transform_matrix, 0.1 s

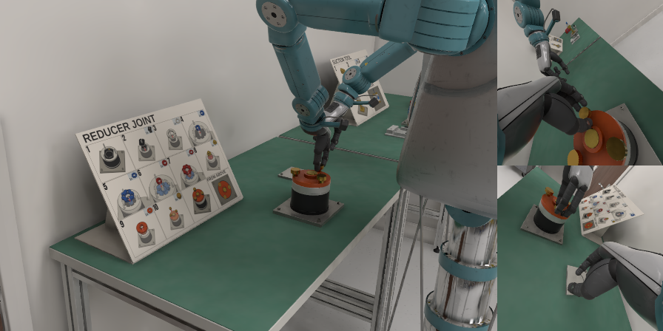R 528 -146 104, 0 0 -100, 25 97 0, 10, tips 16 29 124, 15 65 126, 7 43 74. L 420 22 121, 0 0 -100, -47 88 0, 25, tips 15 -27 124, 24 -67 126, 6 -67 126. Base. Camera -364 1022 589, 68 -64 -36, -68 -73 3
right matrix: -0.967 0.253 -0.003 0.528 0.253 0.967 0.002 -0.146 0.004 0.001 -1.000 0.104; gripper: 0.010; thumb: 0.016 0.029 0.124; index: 0.015 0.065 0.126; middle: 0.007 0.043 0.074
left matrix: -0.880 -0.475 0.002 0.420 -0.475 0.880 0.000 0.022 -0.002 -0.001 -1.000 0.121; gripper: 0.025; thumb: 0.015 -0.027 0.124; index: 0.024 -0.067 0.126; middle: 0.006 -0.067 0.126
base: 0.000 0.000 0.000

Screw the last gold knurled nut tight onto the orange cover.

right matrix: -0.967 0.253 -0.004 0.528 0.253 0.967 0.002 -0.146 0.004 0.001 -1.000 0.104; gripper: 0.011; thumb: 0.016 0.028 0.124; index: 0.015 0.065 0.125
left matrix: -0.835 -0.550 0.003 0.420 -0.550 0.835 0.001 0.021 -0.003 -0.001 -1.000 0.121; gripper: 0.026
